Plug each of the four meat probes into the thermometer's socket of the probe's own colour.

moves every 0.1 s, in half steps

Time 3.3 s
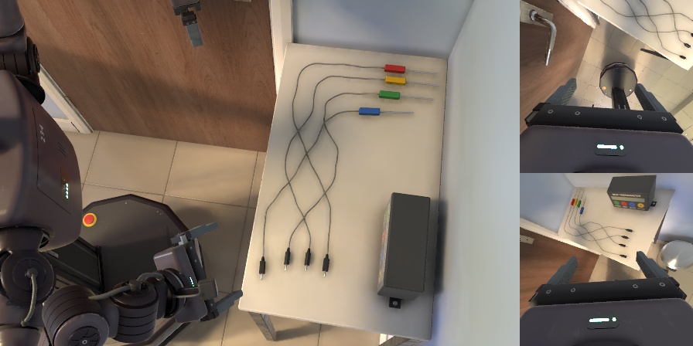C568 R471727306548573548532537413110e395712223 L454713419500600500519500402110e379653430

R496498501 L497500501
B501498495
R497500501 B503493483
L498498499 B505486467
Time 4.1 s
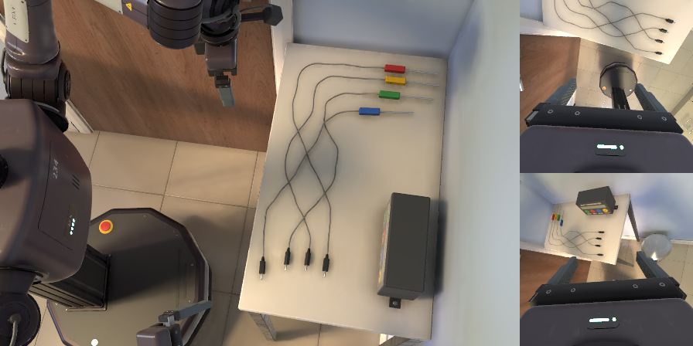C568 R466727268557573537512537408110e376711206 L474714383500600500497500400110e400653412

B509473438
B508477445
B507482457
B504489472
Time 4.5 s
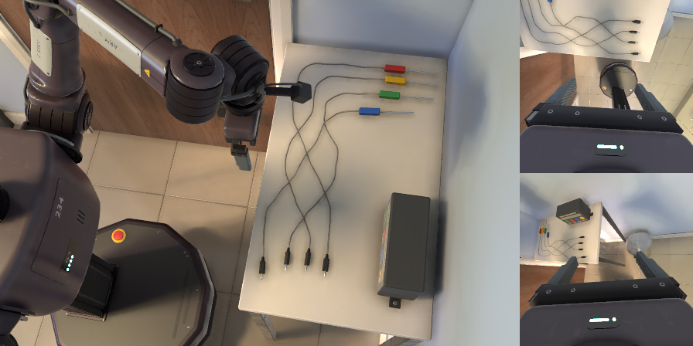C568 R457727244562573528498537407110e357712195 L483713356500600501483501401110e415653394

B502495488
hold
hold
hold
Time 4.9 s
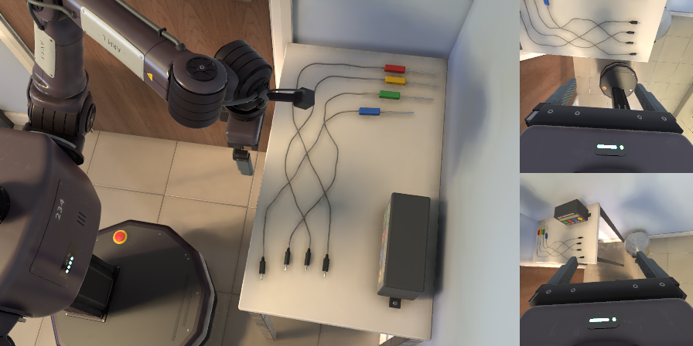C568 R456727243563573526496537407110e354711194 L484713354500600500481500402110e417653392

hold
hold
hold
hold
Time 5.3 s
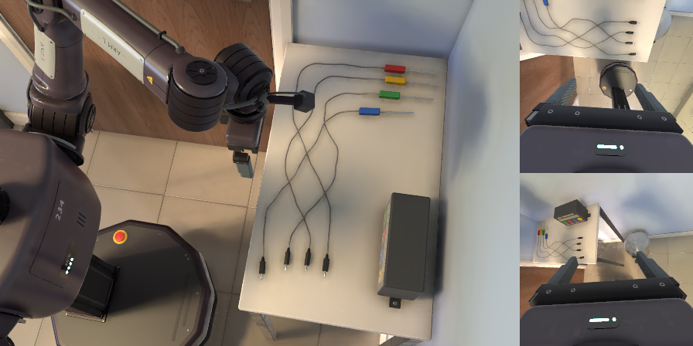C568 R456727242563573527496537407110e354712194 L484713353500600501481501402110e417653391

hold
L502506500498504498460
L506512496498508498460e507504509
L513524493496516496460e513508515
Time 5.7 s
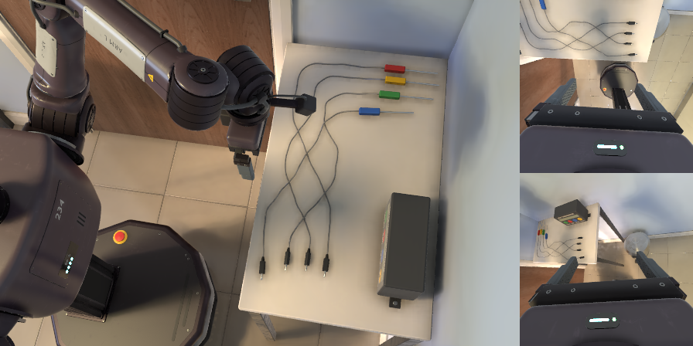C568 R456727242563573527496537407110e354712194 L485715352501600499476500403110e418653392

L521534488492522495500e522516528
L527542484489526493500
L529548481487532493460e541532537
L528550480487534493460e551540538
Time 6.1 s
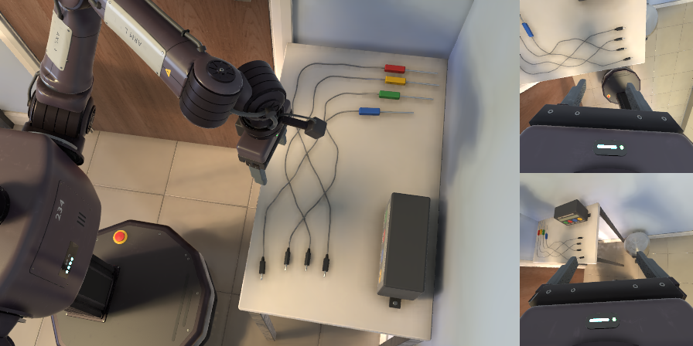C568 R456727242563573527496537407110e354711194 L491726348504599491455494411070e424658400

L530548479487532491460e555546535
L530548479489532491460e551546530
L528548480489532493460e546544522
L528548480487532493463e542542517
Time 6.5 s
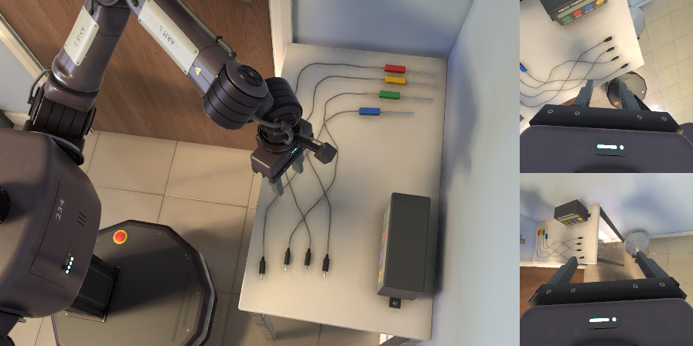C568 R456727242563573527496537407110e354712194 L497735343506598482436490424048e435668407

L528548480487532491500e539544515
L528548480489532491500e539544511
L528548480489532493500e534538503
L528550478487532493500e528530498
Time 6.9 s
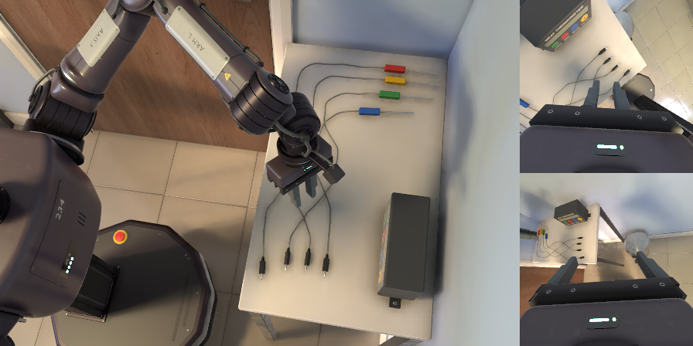C568 R456727242563573527496537407110e354712194 L505748338505596471417488446025e443677409

L528550480487532491500e528534498
L528548480489532491500e534542495
L526548480489532493500
L526548480487532493500
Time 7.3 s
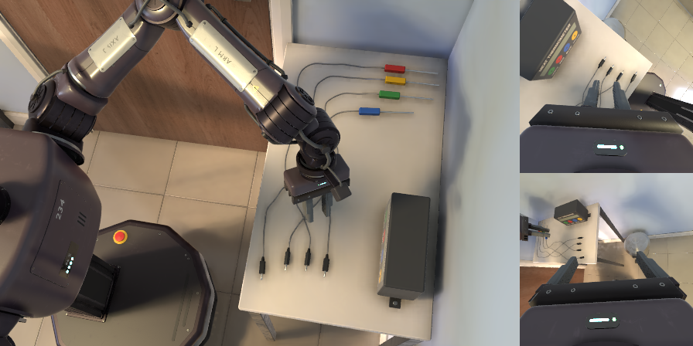C568 R456727242563573527496537407110e354712194 L511758333503593463406489466025e450685408

L526546480487532491500
L524548480489532491500
L524550480489532493500
L518552480487532493500e530542475
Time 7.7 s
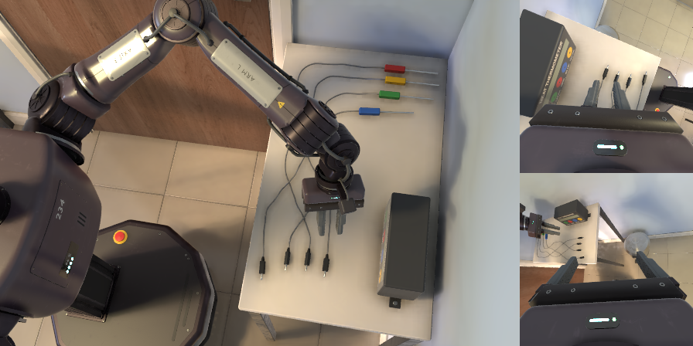C568 R456727242563573527496537407110e354712194 L518771328496589454400493495025e455692404

L510556481487532491500e526544480
L503554484489528493500
L497546486492524495500
L495532490494518495500
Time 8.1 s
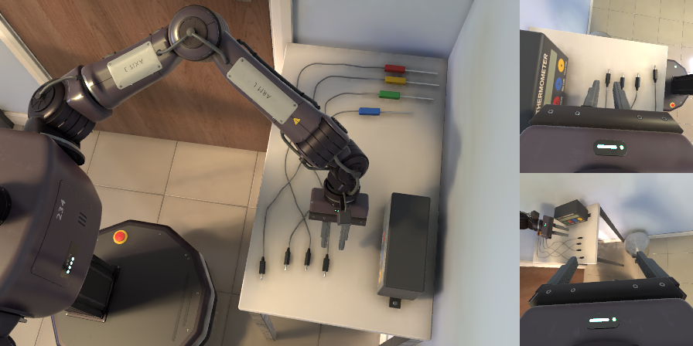C568 R456727242563573527496537407110e354712194 L519782324490585449401498517025e460700400

L496520494496510496500
L498508498
L498502500
L498498502500500500500
hold
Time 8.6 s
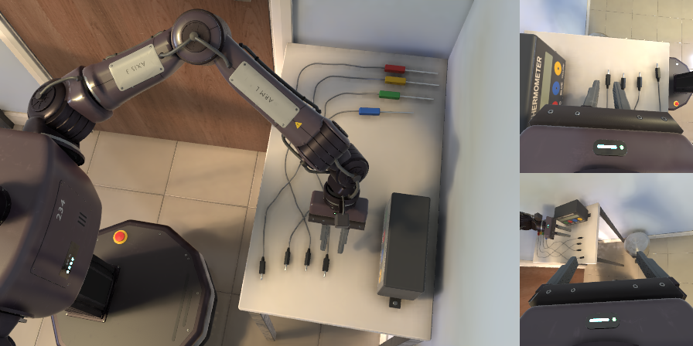C568 R456727242563573527496537407110e354712194 L519784323489585448402500520025e461701400

L498498502
hold
hold
hold
L496498502
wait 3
L494510499
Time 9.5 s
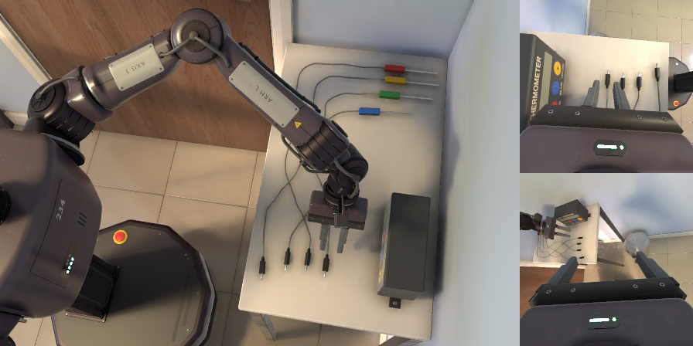C568 R456727242563573527496537407110e354712194 L518784323489585448402500520025e461701400

L491526493
L489544487
L488556483500498498500
L489552485
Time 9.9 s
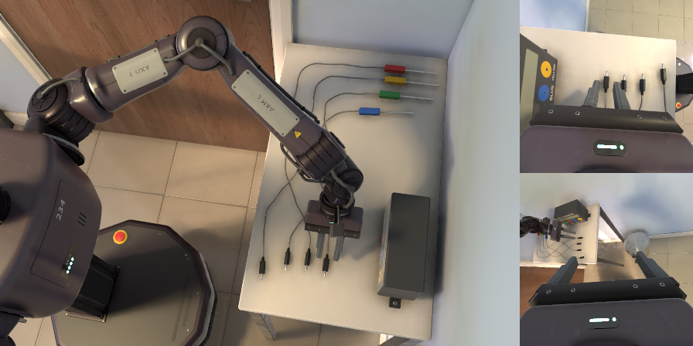C568 R456727242563573527496537407110e354712194 L517792321490585448402500519025e462706399

L491542489
L495528492
L498518496
hold
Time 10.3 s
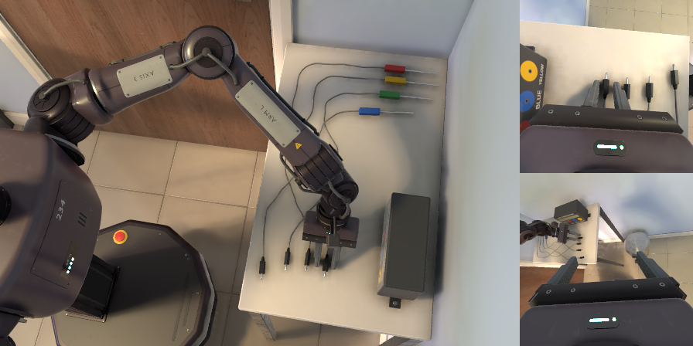C568 R456727242563573527496537407110e354712194 L516801318490585448402500519025e464710397

hold
L498498502500500500475
hold
hold
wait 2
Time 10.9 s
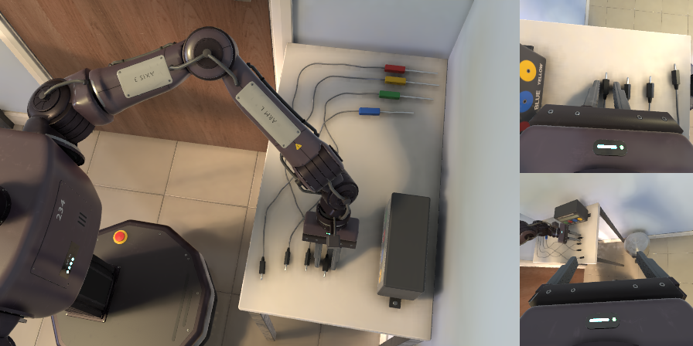C568 R456727242563573527496537407110e354712194 L516801318490585448402500519018e464710397

hold
hold
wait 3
L498490502500498500500
L500480504500494500500
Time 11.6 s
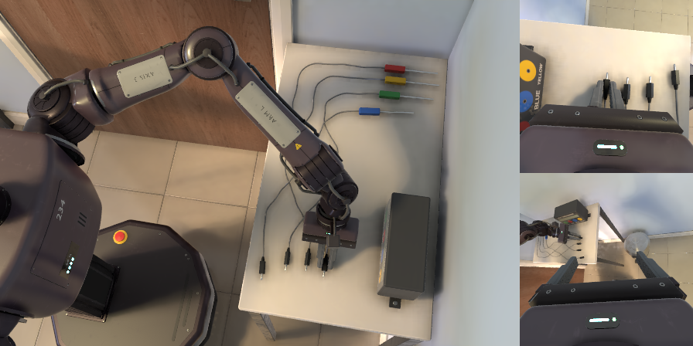C568 R456727242563573527496537407110e354712194 L516800318491585448402500518012e463710397

L504468506500484500500
L508460505500476500500
L511466509500470500500e490488523
L515478511498466500500e492494521
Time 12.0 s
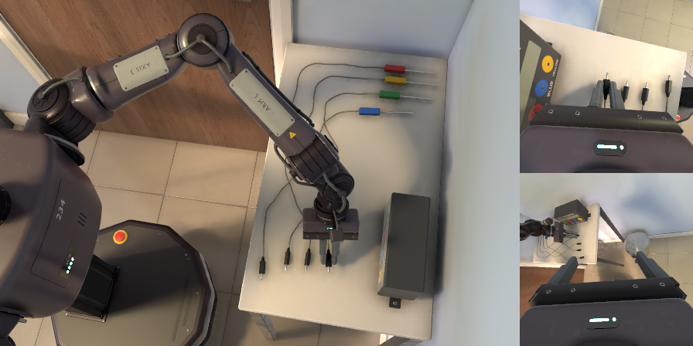C568 R456727242563573527496537407110e354712194 L518793319500585448400500501012e461707402

L517488513498464500500
L517494515500464500500
L517498515500464500500
L517498515500464500500
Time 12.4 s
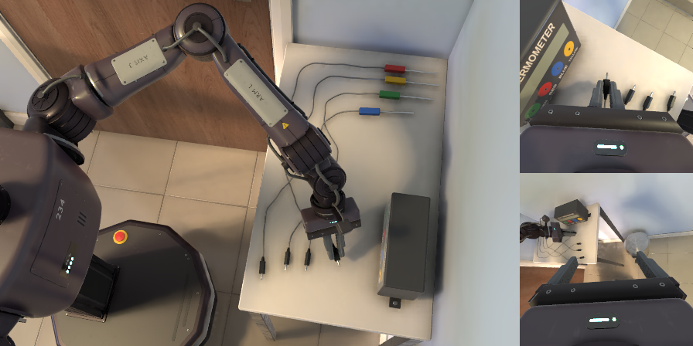C568 R456727242563573527496537407110e355712194 L521792321512585449403500477012e459708408

L515498515500464500500
L515498517500464500500
L515498517500466500500
L515498517500466500500e500496498
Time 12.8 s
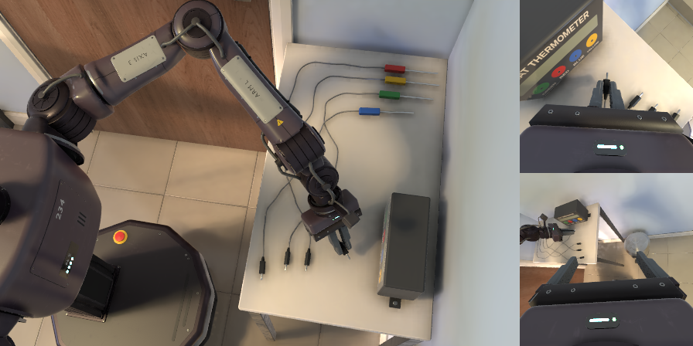C568 R456727242563573527496537407110e355712194 L526792325527585455415500448012e458710410

L517498517500464498500
L515498515500464498500
L515498517500464500500
L516498519500464500500
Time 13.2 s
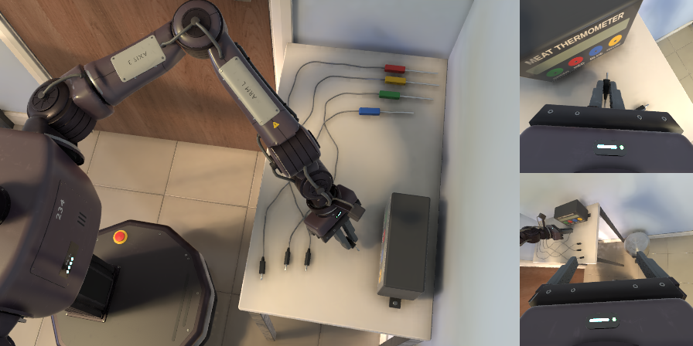C568 R456727242563573527496537407110e354712194 L530791328539585464433500426012e459709410

L515498517500464500500
L513498517500464500500
L515498517502464500500
L517498515502464500500e512496471
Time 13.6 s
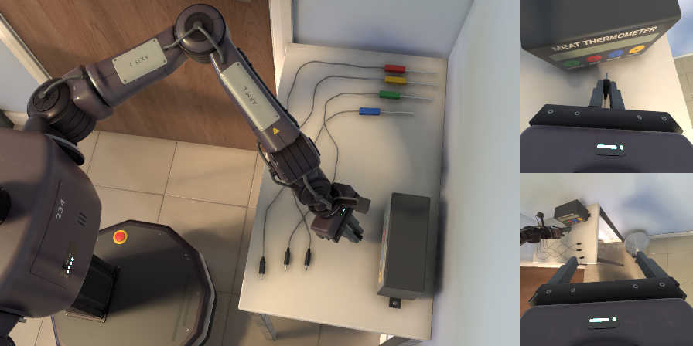C568 R456727242563573527496537407110e354712194 L534791332548585477456500410012e460710407

L519502510500466500500e513500467
L521502506500468500500e513504465
L516502505500476500500e511504469
L510500503500486500500
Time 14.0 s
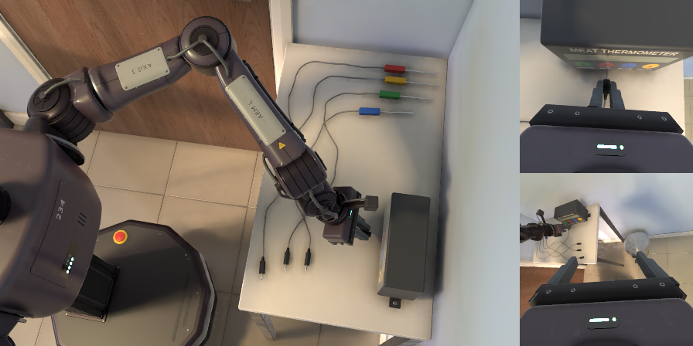C568 R456727242563573527496537407110e354712194 L538792333551585488476500403012e463710400

L504500502500494500500
hold
hold
hold
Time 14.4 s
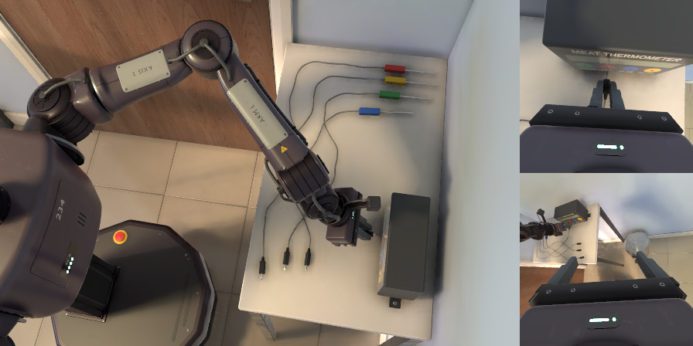C568 R456727242563573527496537407110e355712194 L539792333552585490481500402012e463710399

hold
hold
hold
L502500502500498500500
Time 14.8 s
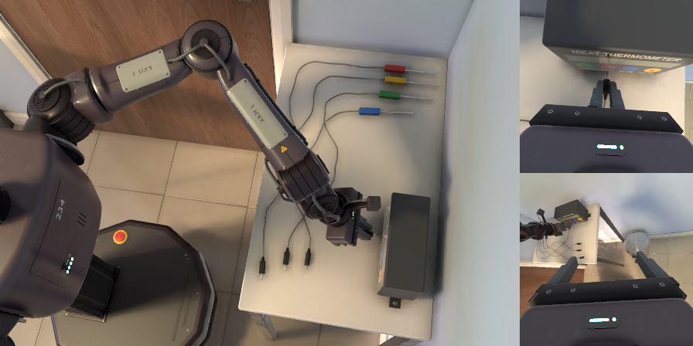C568 R456727242563573527496537407110e355712194 L539792333552585490481500402012e463710399

L506500501498498500500
L508498499
L508498499
L508498499
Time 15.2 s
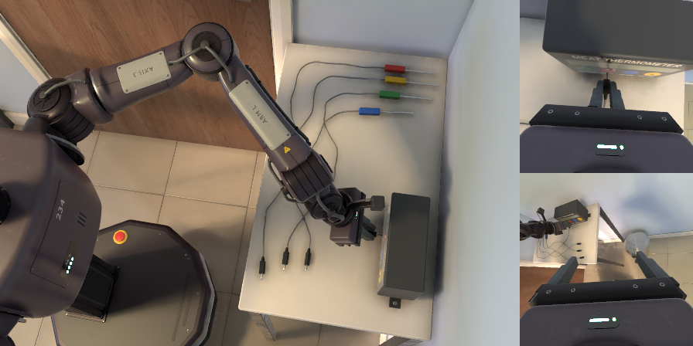C568 R456727242563573527496537407110e355712194 L541792333551585490482500402012e463711398

L508498499
L508498499
L508498499
L510498499
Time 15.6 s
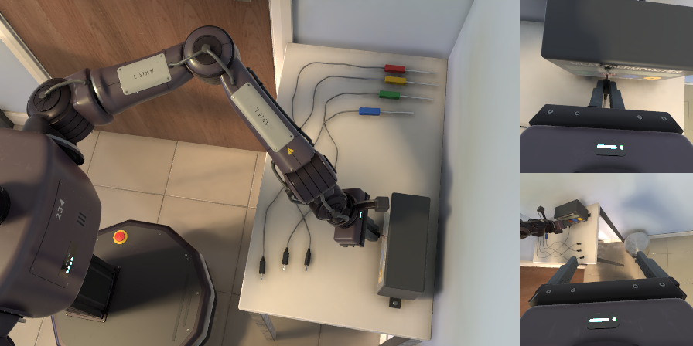C568 R456727242563573527496537407110e355712194 L543792333551585490482500402012e464711397

L512498499
L512498499
L514498499
L516498499
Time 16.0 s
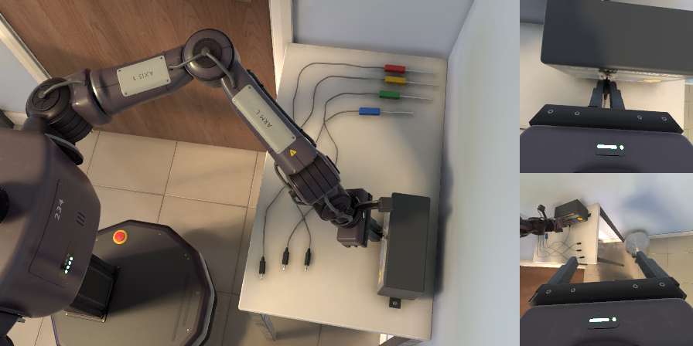C568 R456727242563573527496537407110e355712194 L544792332551586490481500402012e464712395

L518498498
L518498498
L522498498
L520498498
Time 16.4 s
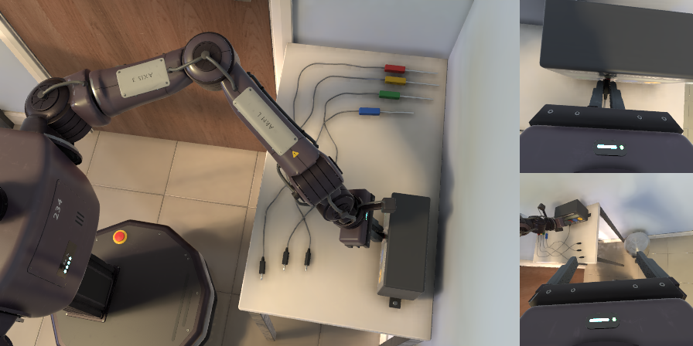C568 R455727242563573527496537407110e354712194 L545792332549586490481500402012e465712393

L516498499
L510498501
L506498501
L502498502
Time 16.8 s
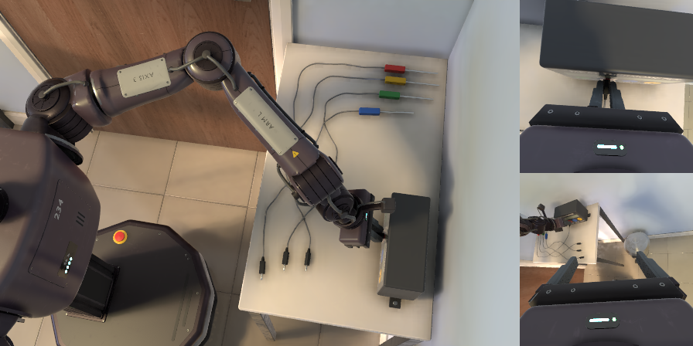C568 R456727242563573527496537407110e354712194 L545792332550586491482500402012e465712394

L498498502
L496498502
hold
L498498502500500498500
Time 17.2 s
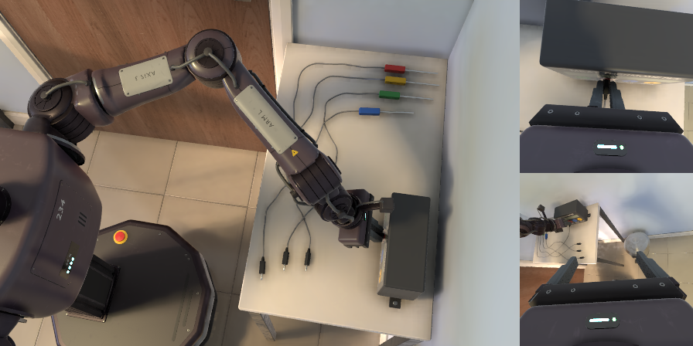C568 R456727242563573527496537407110e355712194 L545792332551585490482500402012e464712395

hold
L498498502500500498513
hold
L500496502
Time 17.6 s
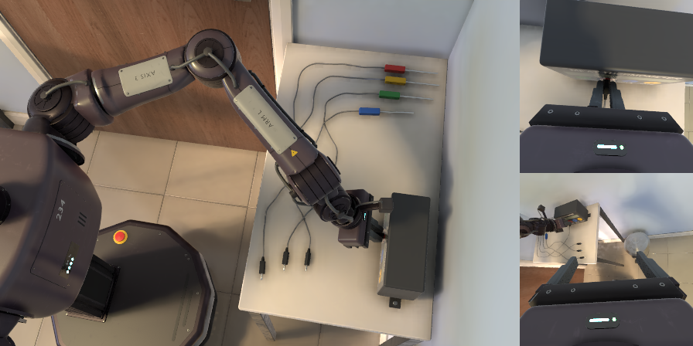C568 R456727242563573527496537407110e355712194 L545792332552585490482500402014e464712396

L496490502
L488484503500504500500e498488502
L476472504500510500500e492482519
L466460505500518500500e485480535
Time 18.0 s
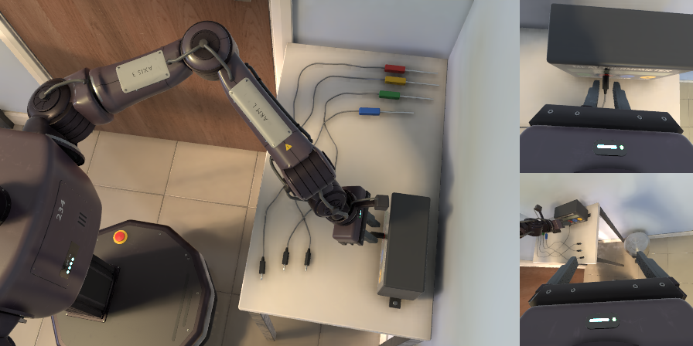C568 R456727242563573527496537407110e354712194 L541788332552585488476500403025e463709398

L462462503500528500500e483482540
L462474499500534500500e483486538
L465488495500536502500
L467498493500538502500
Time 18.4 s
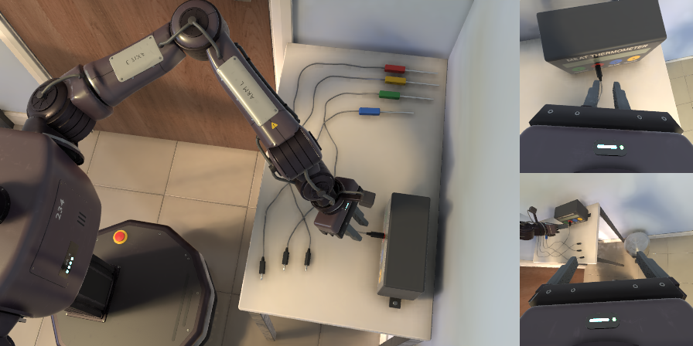C568 R456727242563573527496537407110e354712194 L534783332546585475452500412025e459706407

L469506491498538500500
L469506491498536500500
L467504491500536500500
L467504491500536500500
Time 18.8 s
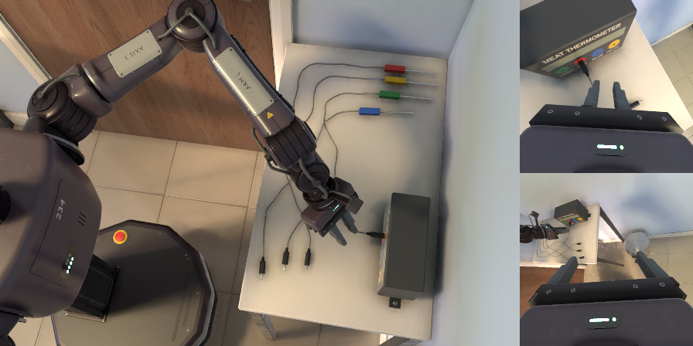C568 R456727242563573527496537407110e354712194 L528784329538585464431500427025e457707413

L467504493500536500500e495498508
L467506493500538500500e496496504
L467504491500538500500e498498502
L465504493500536500500e498498502
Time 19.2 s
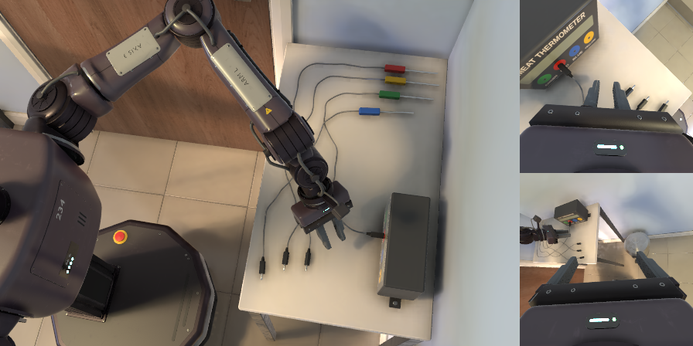C568 R456727242563573527496537407110e354712194 L521786327526585455413500450025e455707415

L467504493500536500500
L467504493500536500500
L465504495500536500500
L465504495500536502500
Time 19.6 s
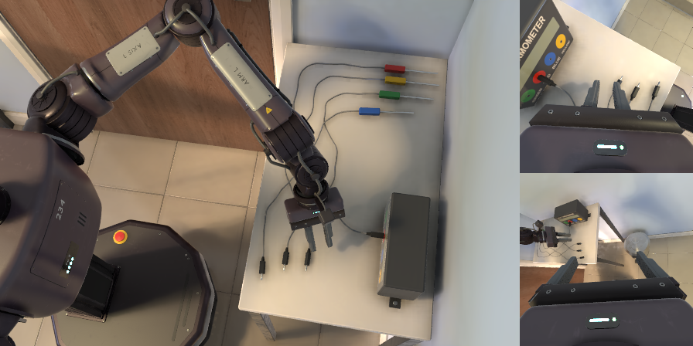C568 R456727242563573527496537407110e354712194 L512787325511585449402500480025e455706415

L467506495500536502500
L471506494500536500500
L478510498500536500500
L486512499500534500500
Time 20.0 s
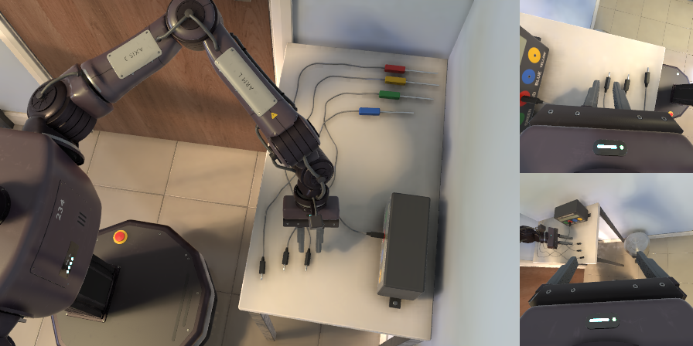C568 R456727242563573527496537407110e354712194 L507789324497585448400500504025e457706412

L492510501500524500500
L494506501500514500500
L496502502500508500500
hold
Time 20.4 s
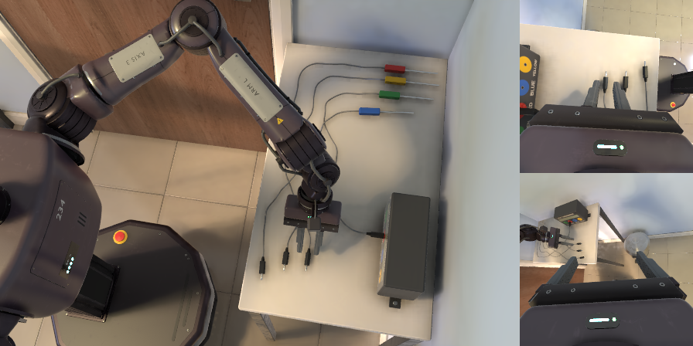C568 R456727242563573527496537407110e354712194 L506791324490585449402500518025e458706409

L498498502
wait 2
L498510498e505502490
L497524494e507506489
L497538490
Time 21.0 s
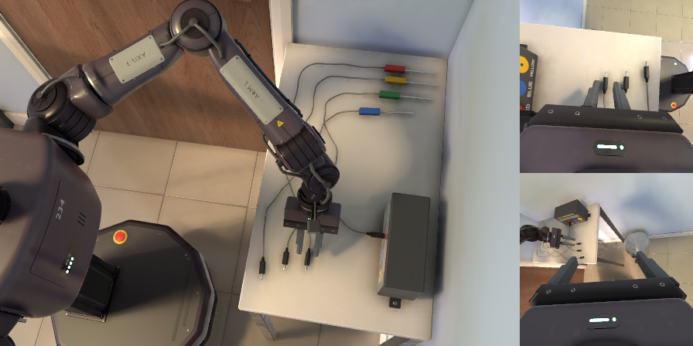C568 R456727242563573527496537407110e354712194 L506793323490585449402500518025e459706408

L497544488498498500500
L497534492
L498518496
L498506500500500498500
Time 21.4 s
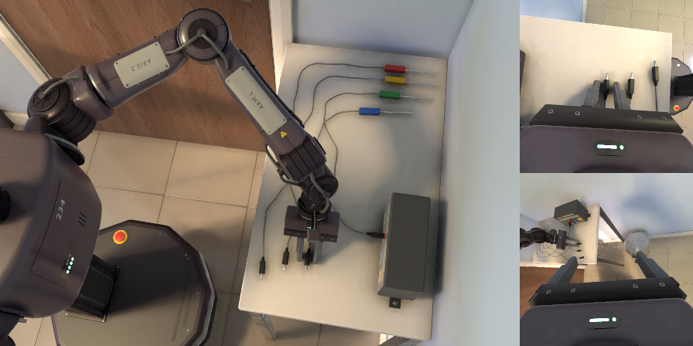C568 R456727242563573527496537407110e354712194 L506801321490585448402499517025e460710406

hold
hold
L498498502500500500475
hold
hold
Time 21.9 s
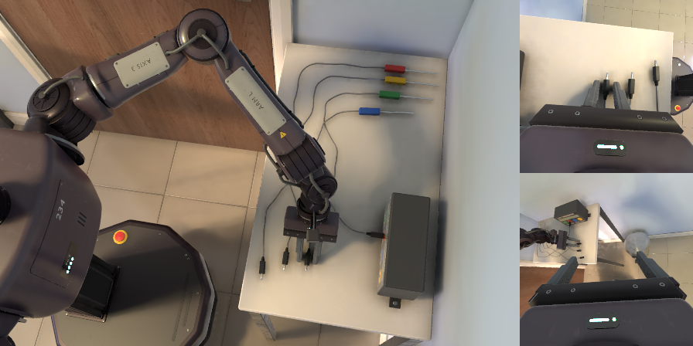C568 R456727242563573527496537407110e354712194 L506801321491585448402500517024e460710406

hold
hold
hold
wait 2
L500490500500498500500
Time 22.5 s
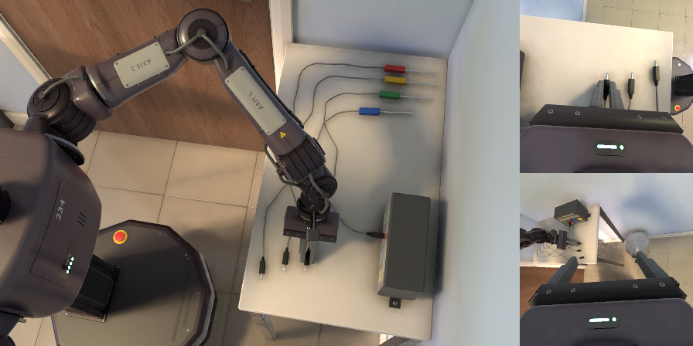C568 R456727242563573527496537407110e354712194 L506801321491585448401500517010e460710406

L502480500500494500500
L506468499500484500500
L510460497500476500500
L515466493500470500500
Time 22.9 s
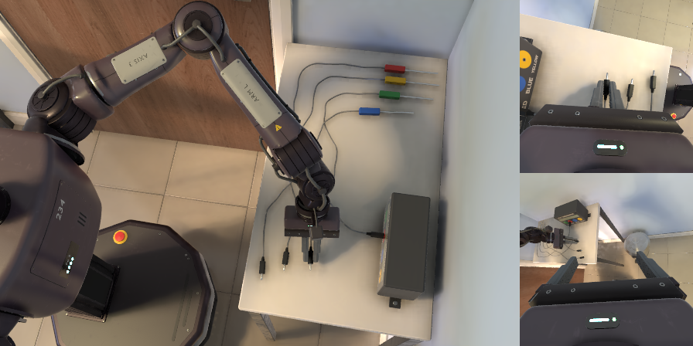C568 R456727242563573527496537407110e354712194 L508794320498585448400500503010e459709409

L517478492500466500500
L521488492500464500500e500500500
L521496490500466500500e503500494
L521498490500466498500e505502490
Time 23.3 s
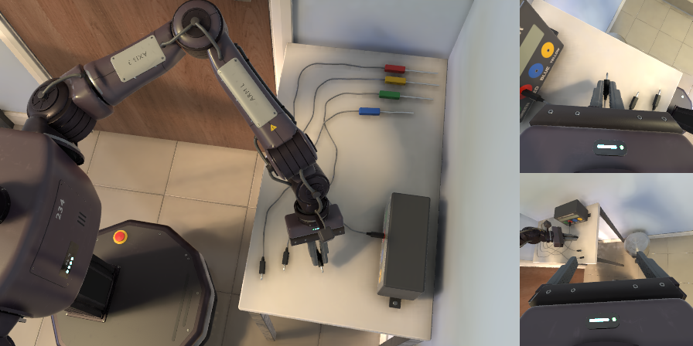C568 R456727242563573527496537407110e354712194 L513792318512585449403500476010e459709410

L521498492500464498500
L521498492500464500500
L521498492500464500500
L524498494500464500500
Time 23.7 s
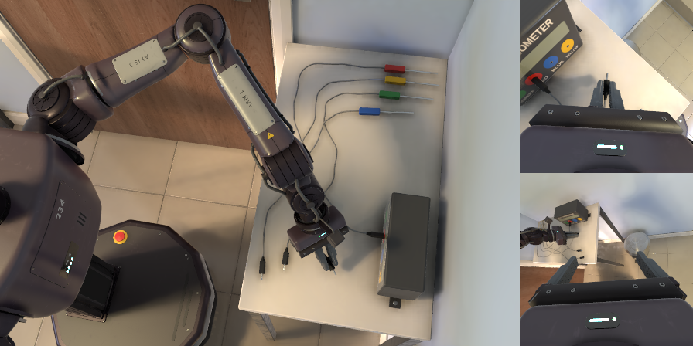C568 R456727242563573527496537407110e354712194 L519792316526585455414500450010e460710407

L521498492500464500500
L519500492500464500500
L522498494500464498500
L522496494500466498500
